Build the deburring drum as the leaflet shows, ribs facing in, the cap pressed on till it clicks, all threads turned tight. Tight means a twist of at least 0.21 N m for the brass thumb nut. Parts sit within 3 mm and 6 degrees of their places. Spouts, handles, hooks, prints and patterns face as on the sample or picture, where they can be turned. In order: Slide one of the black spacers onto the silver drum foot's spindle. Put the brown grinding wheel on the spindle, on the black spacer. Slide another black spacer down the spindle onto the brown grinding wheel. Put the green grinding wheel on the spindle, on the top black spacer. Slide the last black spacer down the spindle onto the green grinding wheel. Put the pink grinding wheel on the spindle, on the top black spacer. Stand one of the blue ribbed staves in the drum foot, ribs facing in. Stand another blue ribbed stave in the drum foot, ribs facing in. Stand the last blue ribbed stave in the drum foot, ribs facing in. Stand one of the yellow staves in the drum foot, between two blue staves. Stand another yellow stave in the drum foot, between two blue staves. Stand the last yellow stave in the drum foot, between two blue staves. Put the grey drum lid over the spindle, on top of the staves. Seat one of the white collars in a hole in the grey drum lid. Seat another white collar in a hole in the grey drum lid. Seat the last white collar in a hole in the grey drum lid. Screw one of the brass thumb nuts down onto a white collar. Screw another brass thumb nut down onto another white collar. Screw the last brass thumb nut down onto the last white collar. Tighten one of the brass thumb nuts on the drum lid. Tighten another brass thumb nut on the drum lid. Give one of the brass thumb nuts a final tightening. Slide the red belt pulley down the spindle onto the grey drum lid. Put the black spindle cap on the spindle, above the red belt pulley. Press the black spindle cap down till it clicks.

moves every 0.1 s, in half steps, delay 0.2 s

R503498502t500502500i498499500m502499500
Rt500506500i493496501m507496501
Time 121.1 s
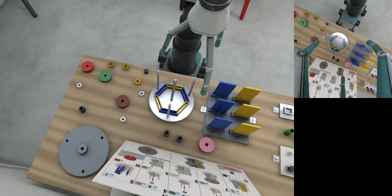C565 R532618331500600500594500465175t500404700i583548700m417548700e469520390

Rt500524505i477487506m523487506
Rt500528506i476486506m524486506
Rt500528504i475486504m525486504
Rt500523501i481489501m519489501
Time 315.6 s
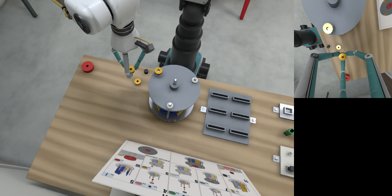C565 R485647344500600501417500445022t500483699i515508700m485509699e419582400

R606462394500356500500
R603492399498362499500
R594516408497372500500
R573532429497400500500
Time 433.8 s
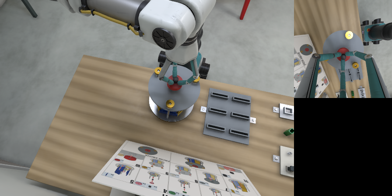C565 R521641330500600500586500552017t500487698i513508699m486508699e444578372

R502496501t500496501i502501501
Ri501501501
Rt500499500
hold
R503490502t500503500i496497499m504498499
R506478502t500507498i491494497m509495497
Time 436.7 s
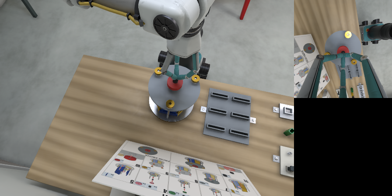C565 R521634330500600500586500552000t500495700i504503700m495503700e444574372

R502504501
R503506502t500505498
R503508502i493495497
R502510501
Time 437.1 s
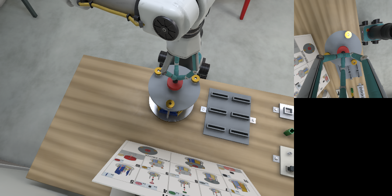C565 R521635330500600500586500552000t500495700i504503700m495503700e444575372

R502512501i493496497
R503516500
R503520500
R501522498t500507497i491495497m508495496
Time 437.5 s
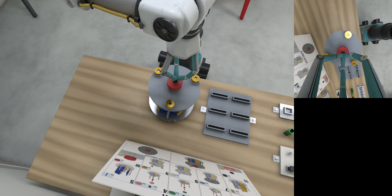C565 R521636330500600499586500552000t500495700i504503699m494503700e444575372

R501524498t500508497i489494497m510494496
Rt500509497
Ri489493497
hold
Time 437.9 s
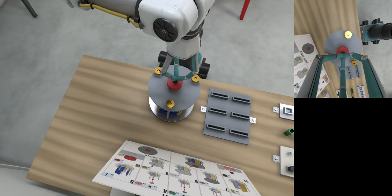C565 R521636330500600499586500552000t500495699i504503698m494503699e444576372

hold
R503512500t500505498i493495498m506497497
R503504500t500490501i507504501m493505500
R503496500t500473501i524513502m478513501
R502484501t500470501i529517502m474516501
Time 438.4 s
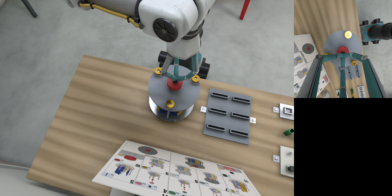C565 R521636330500600499586500552000t500494699i504503698m494503699e444576372

R502466504t500480499i525514501m481511500
R502444504i509505499
R503414502
R503384502
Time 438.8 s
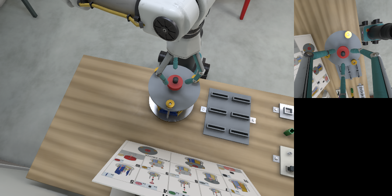C565 R521634330500600500586500552063t500462700i533519700m468519700e444575372

R503368502e515400521
R505370504e517380532
R510412503e517406525
R522460504e516452509
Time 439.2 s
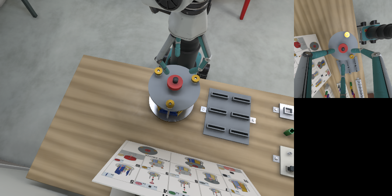C565 R521616330500600500586500552064t500461699i533519699m467519700e446566372

R535508503e519490491
R542528503
R535526503
R522514504
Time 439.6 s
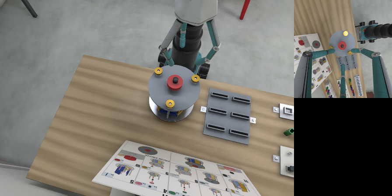C565 R524610330500600500586500552064t500461699i533519699m467519700e449554375

hold
hold
hold
hold
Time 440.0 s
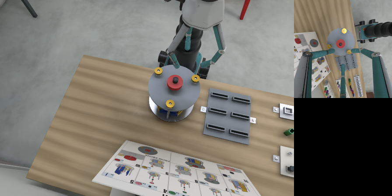C565 R527612330500600500586501552064t500461699i533519699m467519700e451555373

hold
hold
hold
hold
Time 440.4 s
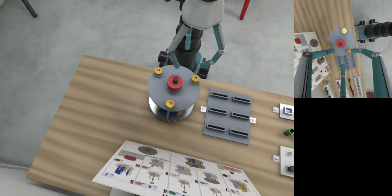C565 R527612330500600500586500552064t500461699i533519699m467519700e451555373

hold
hold
hold
hold
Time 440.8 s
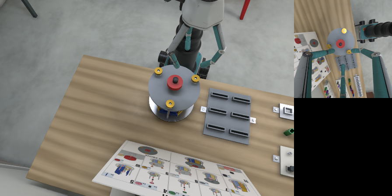C565 R527612330500600500586500552064t500461699i533519699m467519700e451555373

done
